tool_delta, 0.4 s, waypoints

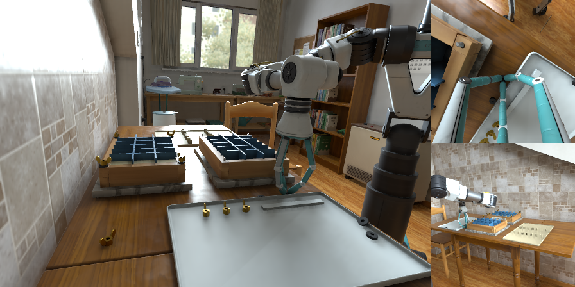R 196 273 589, 0 100 0, 27 0 -96, 7, tips 0 -10 198, 9 5 198, -9 5 198. Base. Camera 288, 1 26 97, 100 -5 0

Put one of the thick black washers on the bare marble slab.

R506488419500500500493t500502499i495498498m506498498 B500500500
